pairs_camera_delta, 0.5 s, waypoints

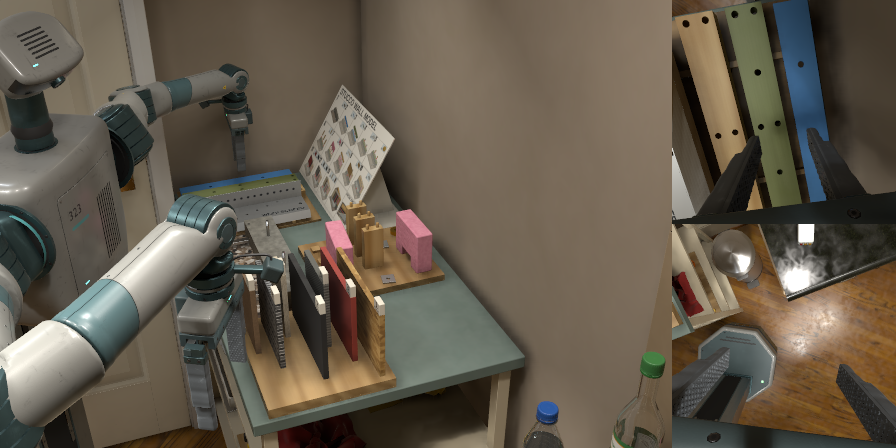R -157 225 1141, 3 86 51, -19 50 -84, 128. L -280 -181 2374, 1 83 56, -27 -54 80, 55. Base. Camera 1146, -4 -86 -51

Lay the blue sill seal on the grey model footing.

R: position x=+0 y=+0 z=+0 | L: position x=-15 y=+19 z=+55 rotation rx=+0.9 ry=-2.1 rz=-1.4 | base forward=+0 left=+0 turn_left=+0.0
